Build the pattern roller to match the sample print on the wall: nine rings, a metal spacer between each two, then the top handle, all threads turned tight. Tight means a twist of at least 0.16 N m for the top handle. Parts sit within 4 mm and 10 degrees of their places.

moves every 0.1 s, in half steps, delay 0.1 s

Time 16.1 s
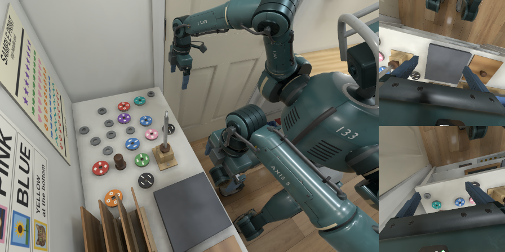C551 R503622411500600500542500409110e552533364 L534619306500600500543500410110e581571247

R529476539522494473500 L507502478
R543462558537494457500 L511502464
R559450573548498442500e465554464 L513500454
R569438578557506434500e458566462 L513500451
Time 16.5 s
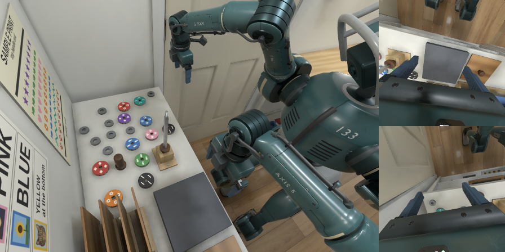C551 R512615422528593524546508412082e547541358 L536619299500600500543501410110e584572242

R577428576565512429500e456580462 L513500448
R578422562568518429500e457590463 L513500448
R576418547570522431500e459596469 L513502448
R573412532568524432500e463596476 L513500451
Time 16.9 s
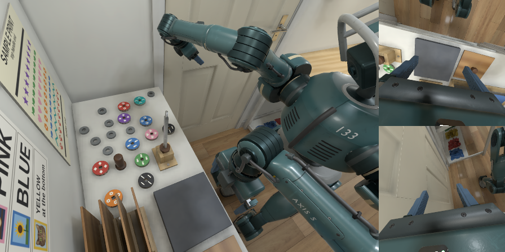C551 R526600435567555551545525414070e538559351 L539619290500600500543501410110e591573234

R571406517568528432500e466596485 L514500453
R567398500568534432500e466596498 L512500460
R559394488568536435500e470590508 L507500472
R550390475568540438500e470584521 L504502486
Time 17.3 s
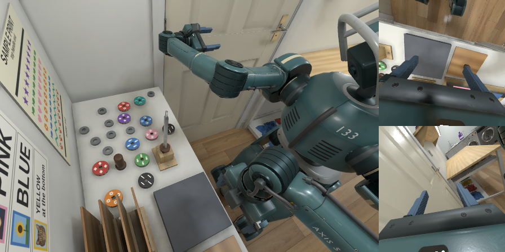C551 R540579437589490544544544421070e531578350 L541619281500600501543501410110e596574229

R542386460566544439500e471580531
R533388447566548442500 L500500500
R524392436564552446500e473598554
R513396424563556450500e474608576
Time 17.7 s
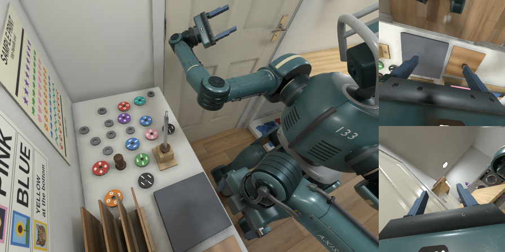C551 R549553426578438491542562434070e525595358 L542619279500600500543500410110e597574229

R504402414562562453500e478606599
R496414405561566457500e481576615
R489424400559572464500e486556629
R482436398556576472500
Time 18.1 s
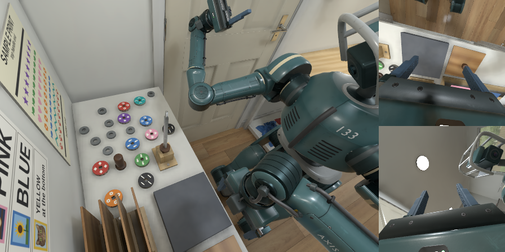C551 R548536408544434439537575445070e521612381 L541619280500600500543500410110e597574229

R477448398554578479500
R472462402553580488500
R465470406551582495500e505446621
R458482417549582505500e512432607
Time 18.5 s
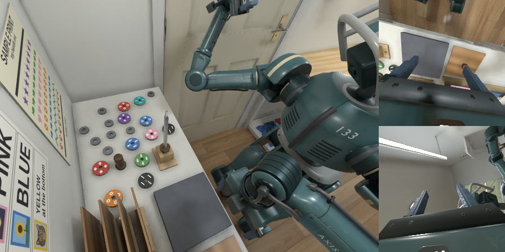C551 R542526387491463408521590462070e521607407 L541619279500600500543500410110e597574229

R454490421550582514500e518422596
R450498432551576522500
R447504443552572526500
R442510452555568532500e521422542
